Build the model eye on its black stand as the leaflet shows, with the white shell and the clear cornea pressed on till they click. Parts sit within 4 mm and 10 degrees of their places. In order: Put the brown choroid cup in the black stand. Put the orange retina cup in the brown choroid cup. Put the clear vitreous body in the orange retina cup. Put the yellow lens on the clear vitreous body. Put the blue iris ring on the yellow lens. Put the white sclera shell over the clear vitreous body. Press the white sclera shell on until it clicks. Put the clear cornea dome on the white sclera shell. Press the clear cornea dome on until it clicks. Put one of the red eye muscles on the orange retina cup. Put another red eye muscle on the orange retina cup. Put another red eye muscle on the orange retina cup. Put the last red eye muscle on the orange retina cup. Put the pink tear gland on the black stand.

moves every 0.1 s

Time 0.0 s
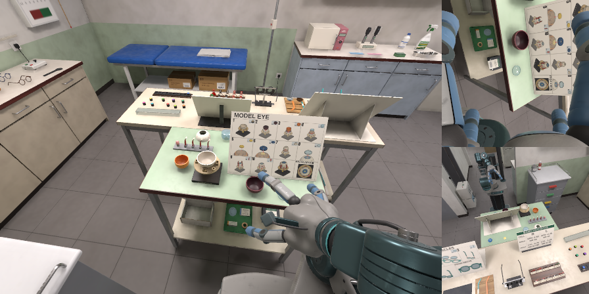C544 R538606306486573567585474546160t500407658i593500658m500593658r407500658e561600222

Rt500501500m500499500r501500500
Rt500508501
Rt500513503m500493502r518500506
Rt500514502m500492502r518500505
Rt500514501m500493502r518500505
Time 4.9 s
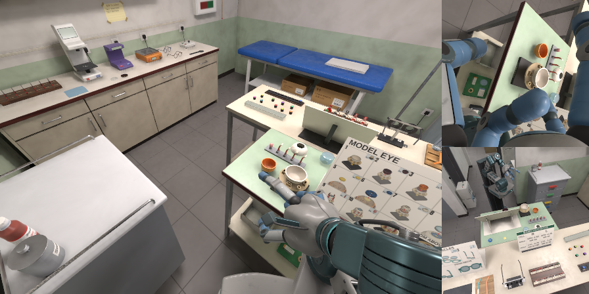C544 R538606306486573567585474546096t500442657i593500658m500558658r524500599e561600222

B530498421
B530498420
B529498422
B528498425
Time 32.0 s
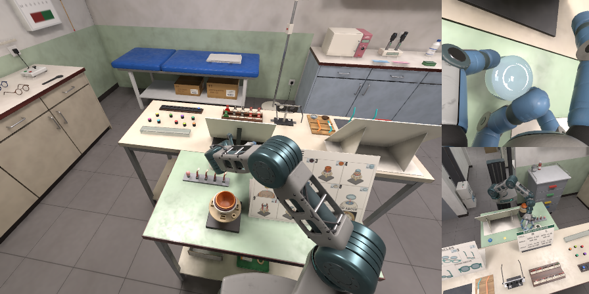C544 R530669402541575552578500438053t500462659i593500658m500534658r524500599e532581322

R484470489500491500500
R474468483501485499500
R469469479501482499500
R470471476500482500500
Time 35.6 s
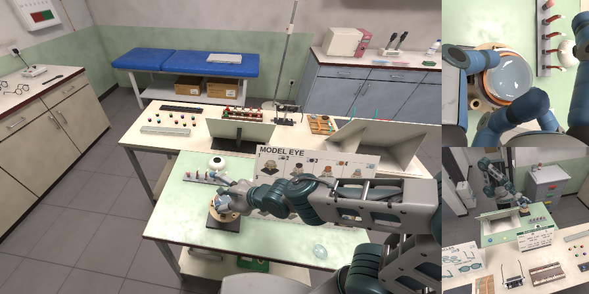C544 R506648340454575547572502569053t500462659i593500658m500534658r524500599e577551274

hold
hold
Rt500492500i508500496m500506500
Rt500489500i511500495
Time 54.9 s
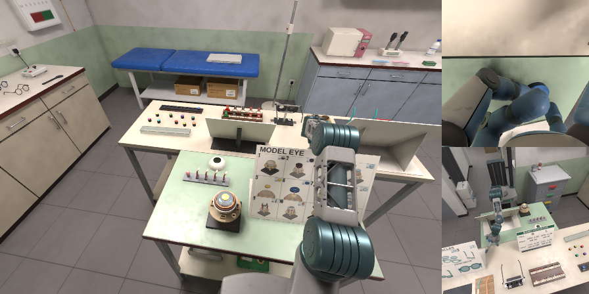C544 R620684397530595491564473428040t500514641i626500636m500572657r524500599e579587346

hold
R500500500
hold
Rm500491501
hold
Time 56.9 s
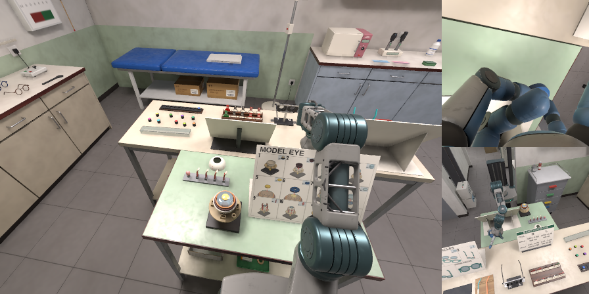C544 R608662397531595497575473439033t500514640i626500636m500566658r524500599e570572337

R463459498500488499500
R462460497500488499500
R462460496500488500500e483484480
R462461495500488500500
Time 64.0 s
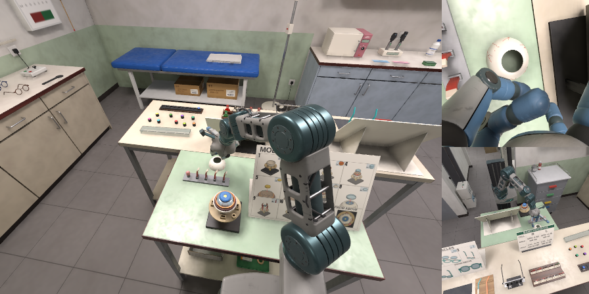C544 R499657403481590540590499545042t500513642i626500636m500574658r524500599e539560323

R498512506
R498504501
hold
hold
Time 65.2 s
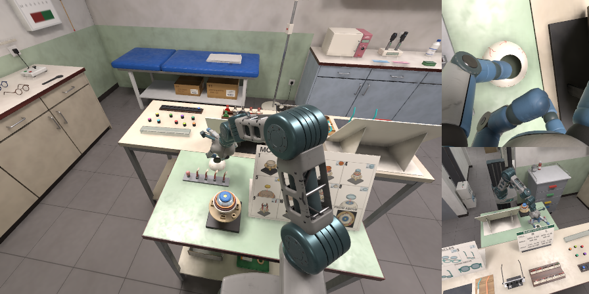C544 R498660405480589541590500544061t500478656i626500636m500558657r524500599e538562325

Rt500481502
Rt500481501
Rt500481500
Rt500483499
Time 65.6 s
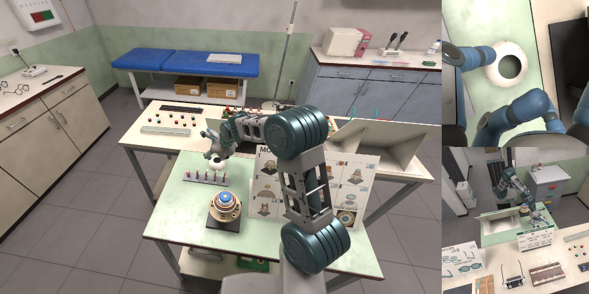C544 R498660405480589541590500544086t500453658i626500636m500558657r524500599e538562325

R500502501
R499512504
R497524506t500499500
R497533506
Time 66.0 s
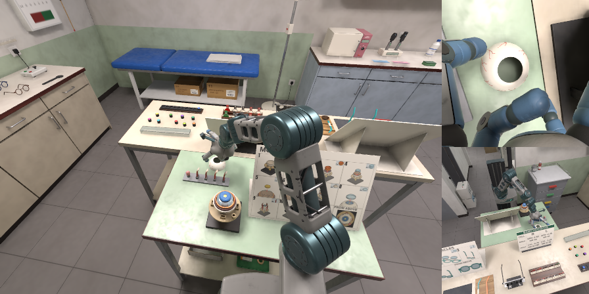C544 R497666406480589540590500544097t500442657i626500636m500558657r524500599e537564328

R498536505
R499529503
R500520501
R500509499
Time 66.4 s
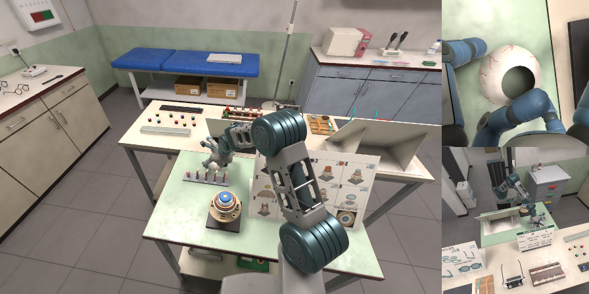C544 R497678407480589540590500544097t500442657i626500636m500558657r524500599e533570334

R501503499
hold
hold
Rt500510500m500489500
hold
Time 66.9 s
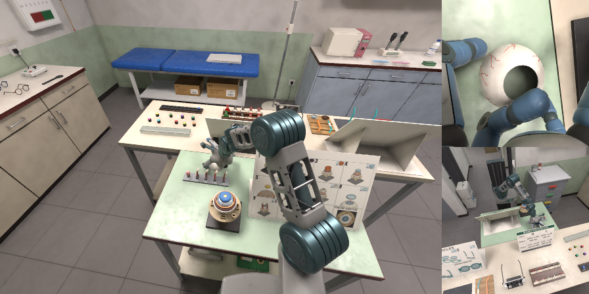C544 R497679407480589541590500544092t500445657i626500636m500556657r524500599e533570335

Rt500508500m500489500
Rm500492500
Rt500504500m500490500
Rt500506500m500489499
Rt500508499m500487498
Rt500510498m500486497
Rt500511498
Rt500512497
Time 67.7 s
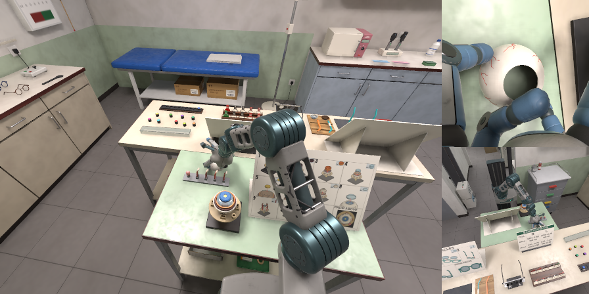C544 R497678407480589541590500544077t500452658i626500636m500548658r524500599e533570335

hold
hold
R500488498
R501475495500499500500
R503462487500497500500
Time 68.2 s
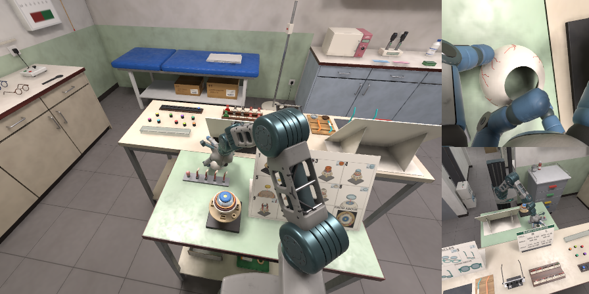C544 R497673406480589541589500545077t500453657i626500636m500549658r524500599e535567332

R506456479500495500500
R507453474500494500500
R507453471499493500500e527479463
R507454469499492500500
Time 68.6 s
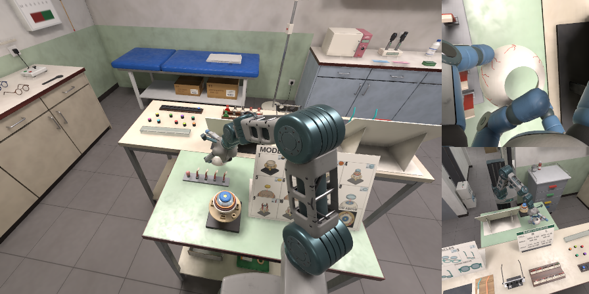C544 R499654396477589539585499552077t500453657i626500636m500549658r524500599e544557317

R509455467499492500500
R509457465499492500500
R508459462499491500500
R510463459499490500500
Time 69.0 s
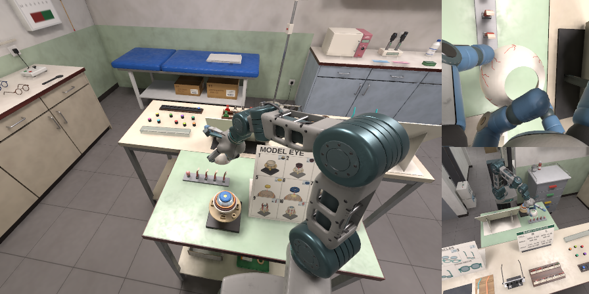C544 R503636381472589536578500562077t500453657i626500636m500549658r524500599e555551300

R511468456499489500500
R512476452499488500500
R512485449499487499500
R513497447499487499500
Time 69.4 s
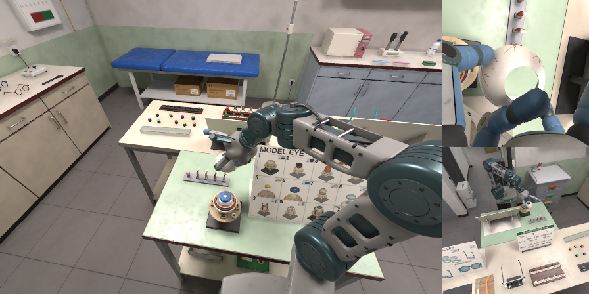C544 R507626361466589531567499574077t500453657i626500636m500549658r524500599e568551282

R512507447499487500500
R511516449499487500500
R509522455499489500500e525505480
R504524470498492500500e517500495
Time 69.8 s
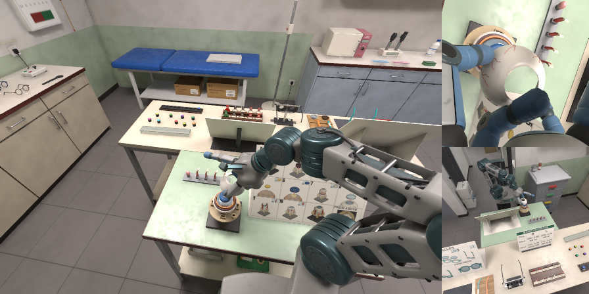C544 R512631341461589525553499585077t500453657i626500636m500549658r524500599e579554270

R500521485498495500500e506496505
R498513495
R498504498
hold
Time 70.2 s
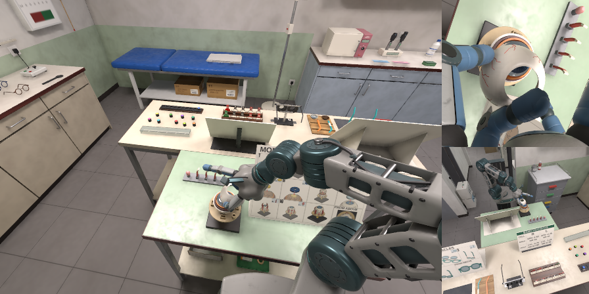C544 R511637336460589522549500587077t500453657i626500636m500549658r524500599e581553271

hold
R494505504500500499500
R487511506501500499500e491495518
R485518507501500499500e488493523
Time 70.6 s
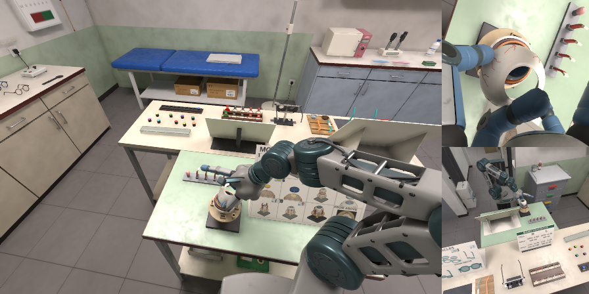C544 R509639338461589522549499587077t500453657i626500636m500549658r524500599e579552275

R488521506501500499500e486495522
R493519504
R496515501
R500510500
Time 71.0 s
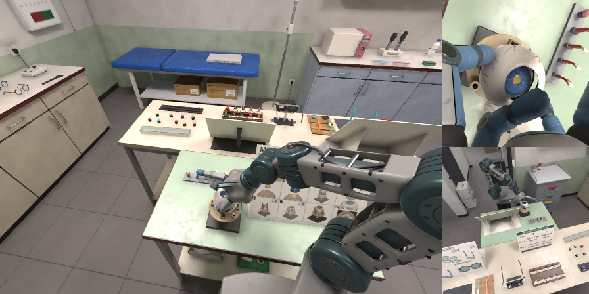C544 R505646339462590523549498587077t500453657i626500636m500549658r524500599e574551281

R501508500
R500505500
hold
hold
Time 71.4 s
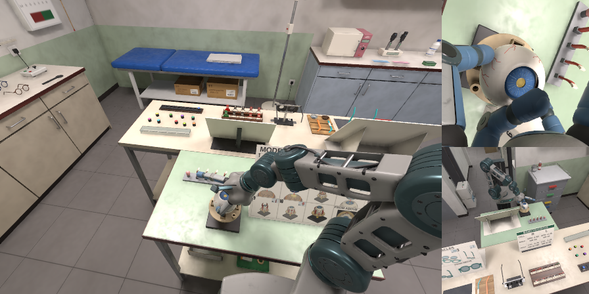C544 R505649339462590523549498587077t500453657i626500636m500549658r524500599e573551283

hold
Rt500489500m500508500
Rt500484499m500511500
Rt500482499m500512500
Rt500496500m500504500
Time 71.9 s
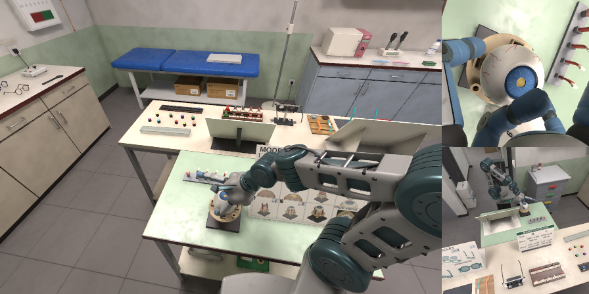C544 R505649339462590523549498587096t500441657i626500636m500556659r524500599e573551283

Rt500506501m500497499
Rt500509501m500495499
hold
Rt500503500
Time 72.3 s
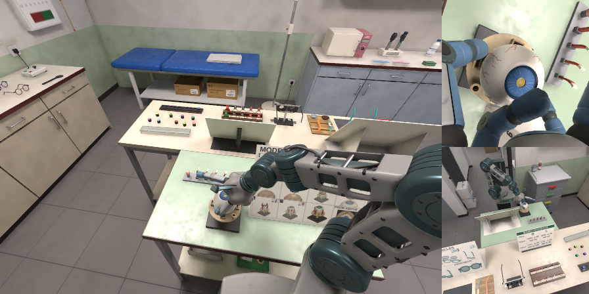C544 R505649339462590523549498587091t500445657i626500636m500555658r524500599e573551283

hold
Rm500499500
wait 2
R500491501
R500482501499500501500
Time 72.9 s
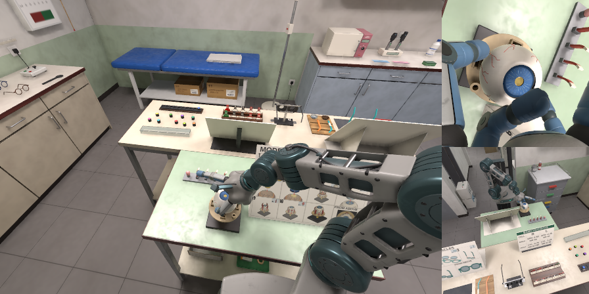C544 R505647339462589523549498587089t500446657i626500636m500554658r524500599e574551282

R500479501
R500482501
R500489501499500500500
R500496500
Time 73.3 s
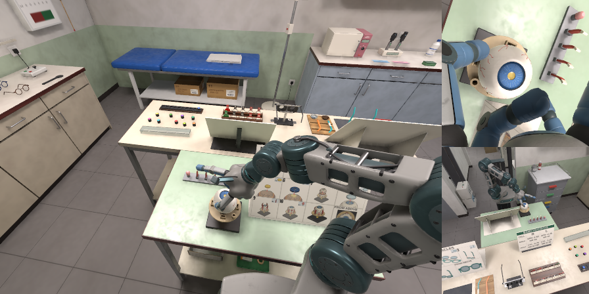C544 R505641340461590522549500587089t500446657i626500636m500554658r524500599e576551279

hold
hold
Rt500512500m500489500
Rt500516502m500492502
Rt500515502m500492502
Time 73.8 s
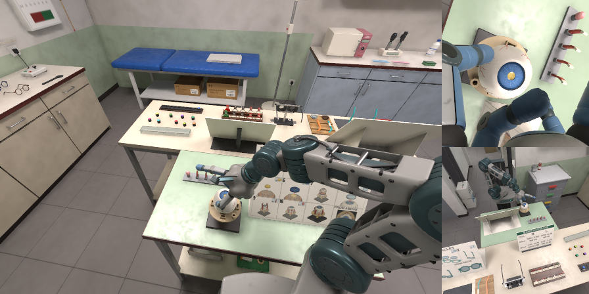C544 R505641340461590522549500587077t500453658i626500636m500549658r524500599e576551279

Rt500516500m500491501
Rt500515498m500489500
Rm500489500
Rt500505499m500489499
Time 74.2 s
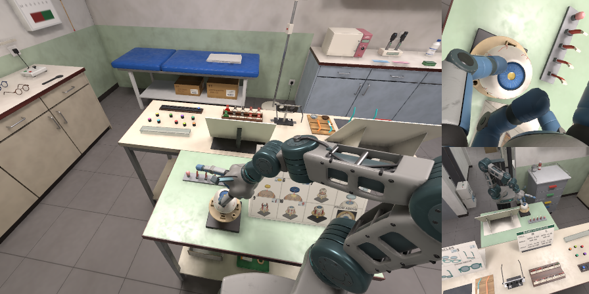C544 R505641340461590522549500587046t500473658i626500636m500538659r524500599e576551279

Rm500488499
Rm500491498
hold
hold
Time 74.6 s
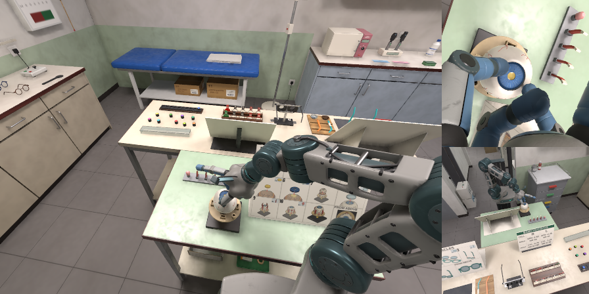C544 R505641340461590522549500587030t500476657i626500636m500525658r524500599e576551279

R500502500m500499500
R500505500
R500508501
R500510500
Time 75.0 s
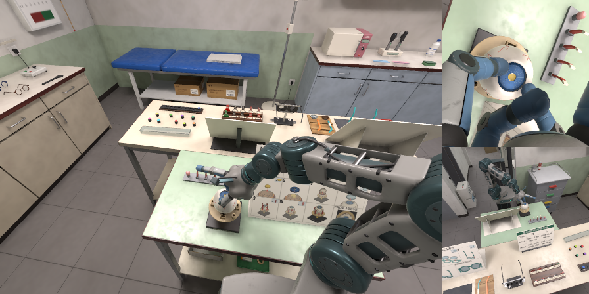C544 R505642340461589522549500587031t500475657i626500636m500525658r524500599e575551280

R501513500
R501516500t500503500m500497500
R501517500t500505500m500494499
R501517500t500507500m500491499
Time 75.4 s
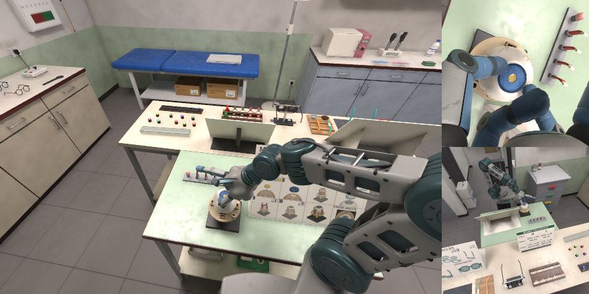C544 R505643341459588523549500587034t500474658i626500636m500527658r524500599e575551281

Rt500509499m500489498
Rt500510498m500488497
hold
R501516501
R501511501
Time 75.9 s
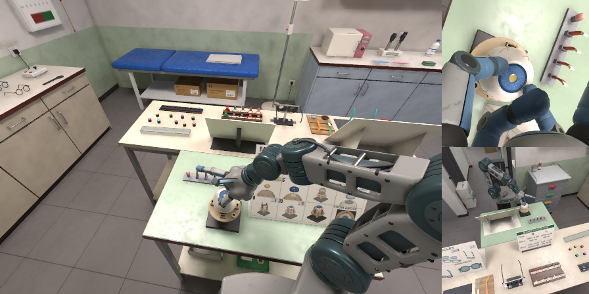C544 R505642340459588523549500587034t500475659i626500636m500528659r524500599e575551281

R501507501
R501503501
R501499501t500501498m500495498
R501488501t500502496m500493496
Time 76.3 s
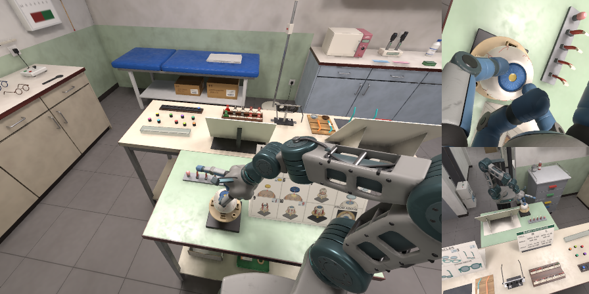C544 R505642340461589522549500587031t500476659i626500636m500526659r524500599e575551280

R501478501t500501495m500494496
R500482500t500500499m500498499
R500493500t500499502m500502501
hold
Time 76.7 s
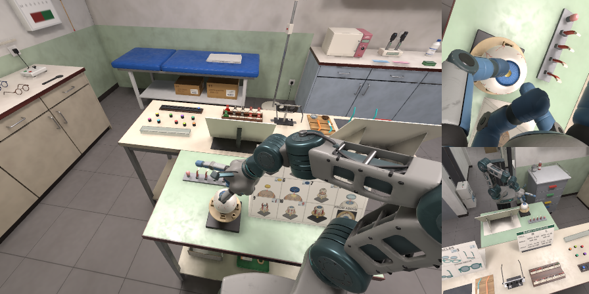C544 R505636340461590522549500587027t500476657i626500636m500522656r524500599e577551277

Rm500503501
R501500499
R508499496501498500500
R518500492502496500500
R531505487503493500500
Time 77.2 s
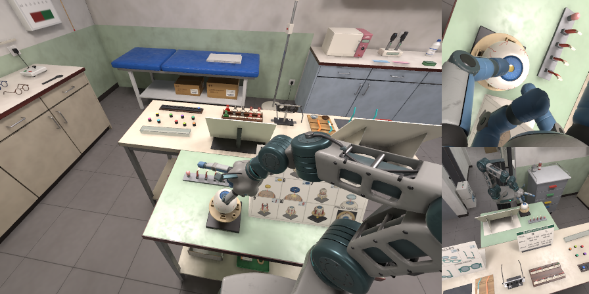C544 R508635339461589522548499588029t500476657i626500636m500524657r524500599e580552274

R540511483503490500500e519498473
R545514480503489500500e516497471
R547515478503489500500e511497471
R546516480503489501500e505497473
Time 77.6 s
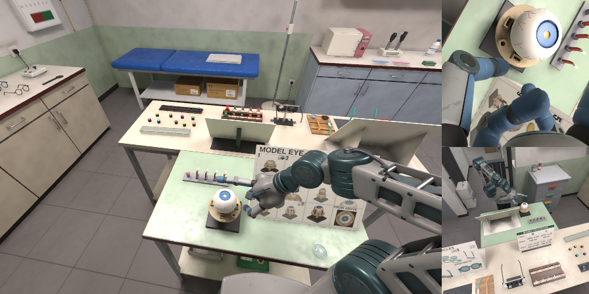C544 R527641330457588521533494594029t500476657i626500636m500524657r524500599e586551262

R547517480503489501500e501498478
R548517481503490501500e500499482
R547517480503490500500e501500488
R546517480503489500500e504501493
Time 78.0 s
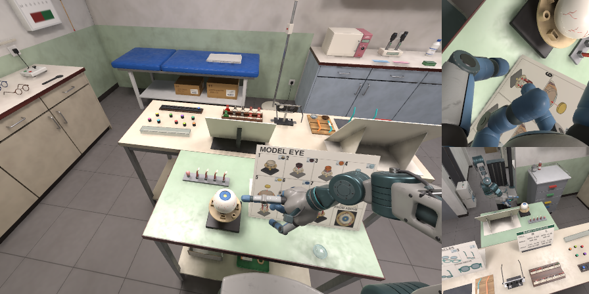C544 R544647323454587519520490597029t500476657i626500636m500524657r524500599e587550254

R547517480503489501500e507503497
R548517480503489501500e511506501
R548517480503489501500e515507503
R547517480503489501500
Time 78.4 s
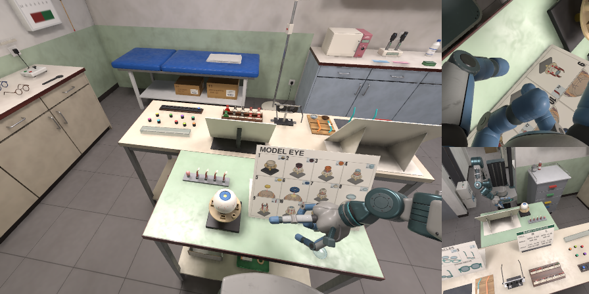C544 R564654314449585515504485599029t500476657i626500636m500524657r524500599e591553254

R547517481503489501500
R547517481503489501500
R546517480502489501500
R544518481502490501500
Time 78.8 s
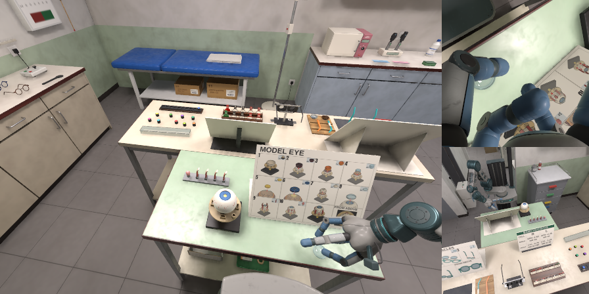C544 R586662304444583510487479597029t500476657i626500636m500524657r524500599e602557256

R539519483502490501500
R526519487501493500500
R512518491500496500500
R503511496
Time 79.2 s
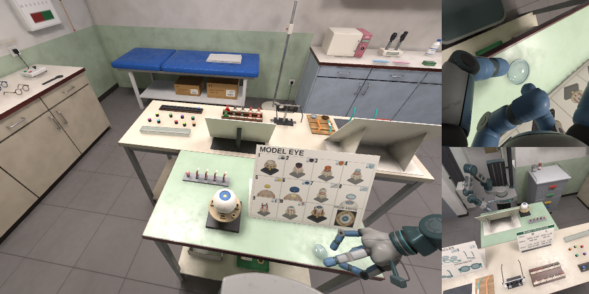C544 R597669298442581506478477595029t500476657i626500636m500524657r524500599e611562258

hold
R500500500500500499500
hold
hold
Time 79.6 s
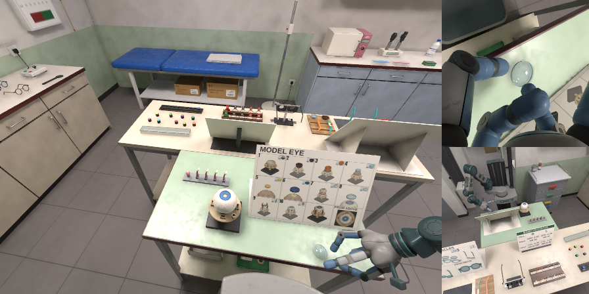C544 R597670297442581506477476594029t500476657i626500636m500524657r524500599e612563258

Rt500510501m500509500
Rt500517496m500511501
Rt500522490m500517504
Rt500524486m500517503
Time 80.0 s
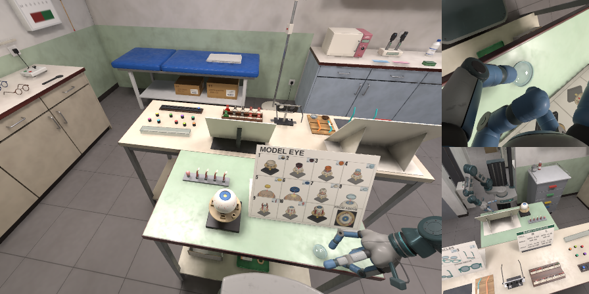C544 R597670297442582506477477594023t500493653i626500636m500535659r524500599e611563258

Rt500520488m500518503
Rt500514491m500518501
Rm500516500
Rm500514499
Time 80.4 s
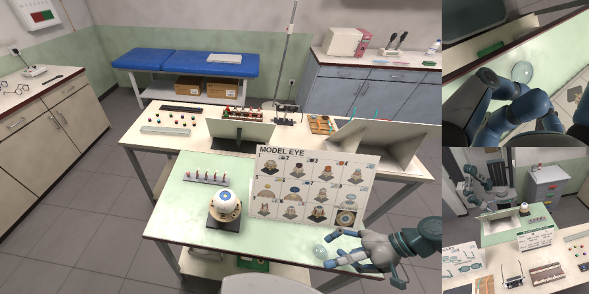C544 R597670297442582506477477594024t500514640i626500636m500557661r524500599e611563258

Rm500513498
Rm500513498
Rm500512497
hold
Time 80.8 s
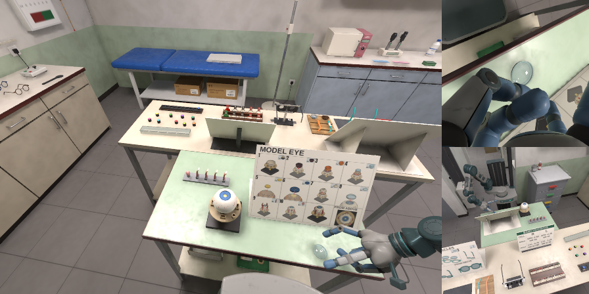C544 R597670297442582506477477594037t500515639i626500636m500570659r524500599e611563258

R498502500
R493509497
R487517494m500501500
R485524494
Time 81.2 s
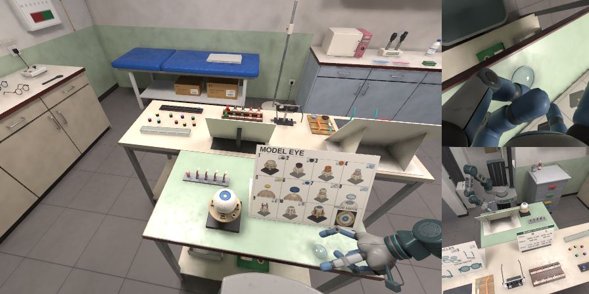C544 R594674296442581506477477594043t500515639i626500636m500576657r524500599e612564259

R487527495
R492523497
R497516498
R500508499
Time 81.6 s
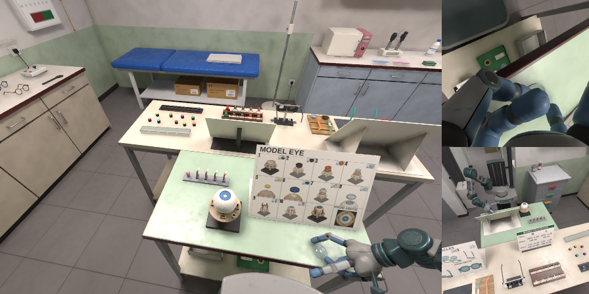C544 R591684295442581506477477594043t500515639i626500636m500577658r524500599e614568264

hold
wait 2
Rm500495501
Rt500500501
Rm500496500
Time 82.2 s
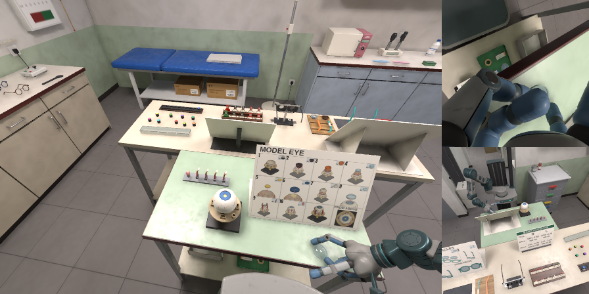C544 R591684295442582506477477594041t500515639i626500636m500575658r524500599e615568264

Rm500496500
Rm500496500
Rm500495500
Rt500499500m500494501
Rm500493501
Rt500499499m500492501
hold
Rt500501499
Rt500502500
R499499500t500504500
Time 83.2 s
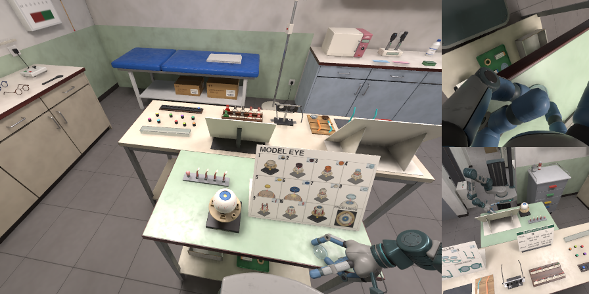C544 R591684295442581506477476594039t500514639i626500636m500572658r524500599e615568264

R497490501t500504499
R493478504
R482470509500502500500t500503497m500494501
R469468514500503500500t500502496
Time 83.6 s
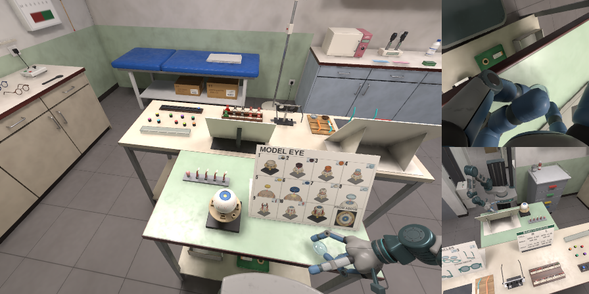C544 R587676297443582507478477595038t500516640i626500636m500573658r524500599e609563261

R461468518500504500500t500500498e469482491
R458470520500504500500t500498499m500495500e470485491
R457471520500504501500e474487493
R457472520500504501500e477491492
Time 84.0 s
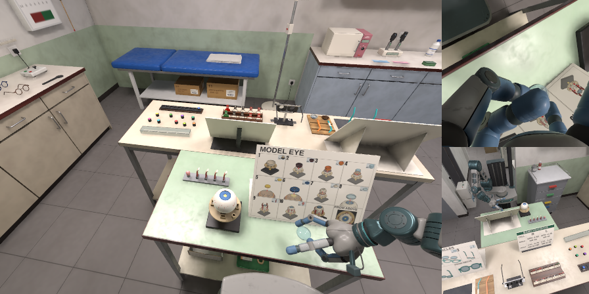C544 R570663305444582510483477596038t500514639i626500636m500571658r524500599e597556258

R457472521500504501500t500501501m500498500e479493491
R456473520501505501500t500503500m500499499
R456474521501505501500t500504499
R456474521500504501500t500505499
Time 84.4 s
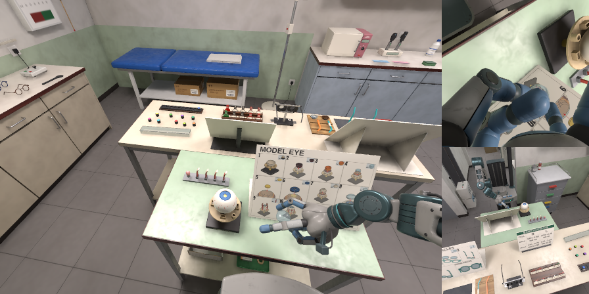C544 R554654312444582513489477597039t500515640i626500636m500573657r524500599e588552254

R455475521500504501500t500504498m500494500
R455476521501504501500t500502498m500492501
R454476521501505501500
R454477520501505501500
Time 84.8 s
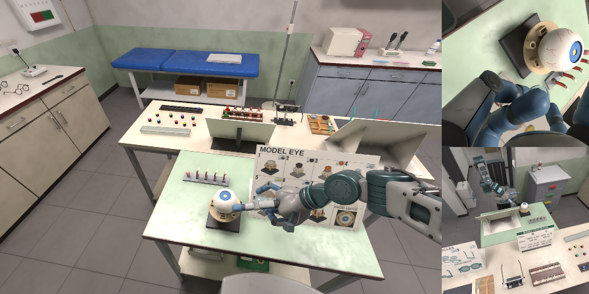C544 R532642323445582517496477597038t500517639i626500636m500574657r524500599e585551256

R455479520500504500500
R458483519500504500500
R466492513501503501500
R476501507501502501500
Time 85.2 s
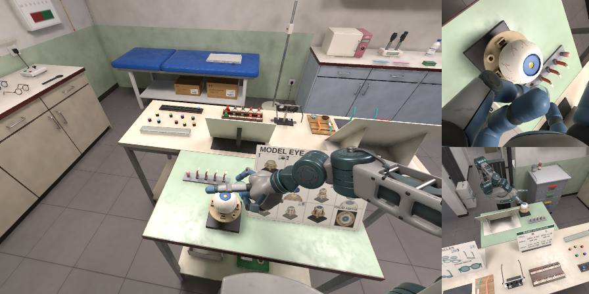C544 R515635330446582520502477597038t500517639i626500636m500573657r524500599e583551262

R489504502
R497502501
hold
hold
